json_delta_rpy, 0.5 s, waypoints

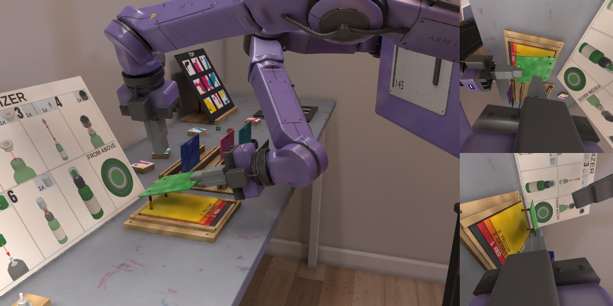R 525 -60 948, 87 -41 -27, 25 -12 96, 1. L 594 -35 1028, -13 -27 -96, 91 -42 0, 0. Base. Camera 553 752 1273, -11 -94 -32, -99 11 -1

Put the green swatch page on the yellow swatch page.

{"right": {"position": {"x": -0.6, "y": -0.1, "z": -10.0}, "grip": 0.00}, "left": {"position": {"x": 0.0, "y": -0.2, "z": 0.0}}}
